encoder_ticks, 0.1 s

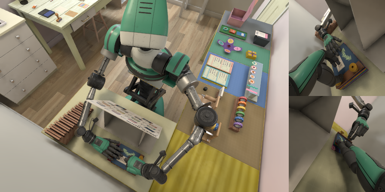R joints 63 3 -44 45 93 -71 -79, 568 87 774, -6 37 -93, -8 92 37, 29, tips 55 104 75, 27 143 97, 4 153 102, -18 145 97, -40 123 85. L joints 103 56 -107 74 141 -62 -93, 575 262 855, 15 -11 -98, -1 99 -12, 30, tips 16 -25 124, 24 -70 125, 6 -70 125, -10 -40 66, -21 -39 60. Torso joints 198. Base. Camera 620 309 1739, -44 -23 -87, -54 84 5
2765,2081,1544,2564,3106,1238,1152,29,55,104,75,27,143,97,4,153,102,-18,145,97,-40,123,85,3216,2690,833,2885,3650,1346,992,30,16,-25,124,24,-70,125,6,-70,125,-10,-40,66,-21,-39,60,198,0,0,2048

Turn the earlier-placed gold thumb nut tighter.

2781,2069,1521,2531,3079,1235,1168,15,55,104,74,27,138,103,4,138,116,-18,134,108,-40,123,85,3207,2660,838,2814,3667,1313,964,32,15,-23,124,24,-70,125,6,-70,125,-10,-40,67,-21,-39,60,196,0,0,2048
